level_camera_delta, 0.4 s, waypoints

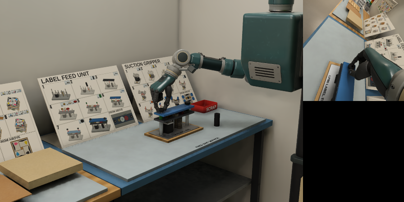R 39 458 1597, -1 100 1, -85 0 -52, 9, tips 14 30 124, 15 64 126, 7 45 63, -10 42 56, -22 41 51. Base. Camera 597, 0 26 97, 100 0 0

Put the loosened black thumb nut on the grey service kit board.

R500497500500427499491t501514496i503483495m500500500r499501499l500500500 B500500500
